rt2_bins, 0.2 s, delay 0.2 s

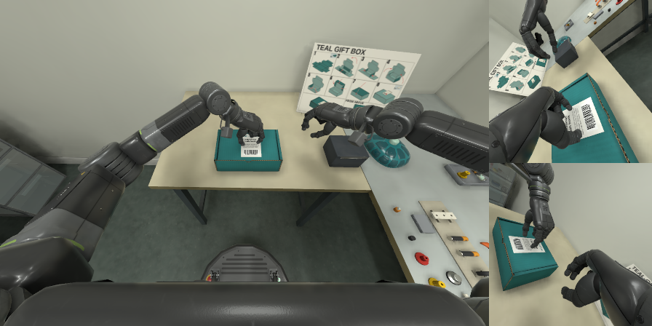R 498 -222 167, 26 22 -94, 72 60 34, 20, tips 15 29 124, 24 65 126, 7 64 125, -10 40 66, -21 40 59. L 504 -24 102, 9 2 -100, -17 99 0, 27, tips 15 -18 124, 15 -76 125, 6 -44 74, -10 -40 66, -22 -39 59. Base. Head 0 52. Camera 93 -2 556, 57 0 -82, 0 -100 0

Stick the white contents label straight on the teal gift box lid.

0 128 128 128 128 128 128 201 128 128 128 128 128 128 128 128 128 128 128 128 128 128 128 124 128 122 128 128 128 183 128 128 128 128 128 128 128 128 128 128 128 128 128 128 128 128 128 128 128 128
